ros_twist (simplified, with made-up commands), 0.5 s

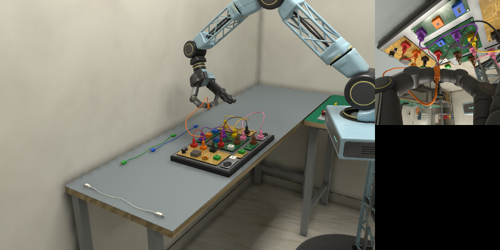R 675 -188 183, -28 41 -87, -87 -49 5, 4, tips 0 -16 157, 30 123 158, 0 12 160, -30 115 165. Base. Camera 444 1474 739, 18 -92 -36, -98 -19 -3

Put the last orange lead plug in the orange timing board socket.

twist: {linear: {x: -0.004, y: -0.006, z: -0.173}, angular: {x: 0.02, y: 0.01, z: -0.05}}
gripper: {position: 0.000}
thumb: {thumb_x: 0.000, thumb_y: 0.000, thumb_z: 0.000}
index: {index_x: 0.000, index_y: 0.000, index_z: 0.000}
middle: {middle_x: 0.000, middle_y: 0.000, middle_z: 0.000}
ring: {ring_x: 0.000, ring_y: 0.000, ring_z: 0.000}
cmd_vel: {linear: {x: 0.000, y: 0.000}, angular: {z: 0.000}}
